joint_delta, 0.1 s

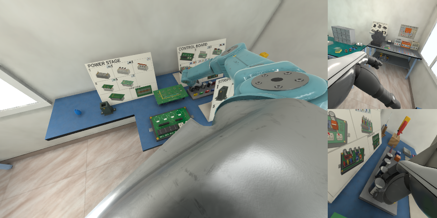R joints 63 62 -108 65 54 -64 153, 372 -634 825, 18 -11 -98, -50 -87 1, 21, tips 16 28 124, 21 66 125, 4 61 124. L joints 133 37 -134 141 66 -106 -148, 421 297 1185, 76 11 -64, 15 -99 0, 96, tips 15 12 123, 21 -106 124, 4 -106 125. Torso joints 404. Base. Head -44 56. Camera 90 -49 1449, 40 -38 -83, -69 -72 0

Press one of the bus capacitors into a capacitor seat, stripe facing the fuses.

R500500500501500500500501t500499500m500500500 B500500500
